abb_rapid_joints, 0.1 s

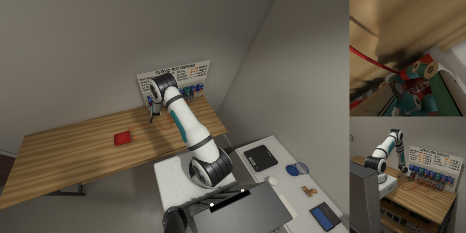R joints -14 62 97 26 -21 -14, 721 121 55, 65 -1 -76, 76 -1 65, 36, tips 0 28 100, 11 -5 145, 16 20 108, -15 19 106, -12 -5 145. Torso joints 875. Camera 10 165 949, 53 -19 -83, -33 -95 0
MoveAbsJ [-13.7,62.5,96.7,26.1,-21.1,-13.7], vmax, fine, tool0;
g_MoveTo 35.9;
Set_thumb [0.0,28.3,99.6];
Set_index [10.7,-4.8,144.5];
Set_middle [15.9,19.9,107.7];
Set_ring [-15.5,18.5,106.4];
Set_little [-12.5,-5.2,145.5];
Set_torso [874.8];

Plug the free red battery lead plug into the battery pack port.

MoveAbsJ [-13.7,62.9,95.7,27.0,-21.0,-14.8], vmax, fine, tool0;
g_MoveTo 35.8;
Set_thumb [0.0,28.2,99.7];
Set_index [2.7,-2.9,140.1];
Set_middle [16.1,20.8,107.3];
Set_ring [-15.4,18.5,106.7];
Set_little [-3.1,-1.9,140.6];
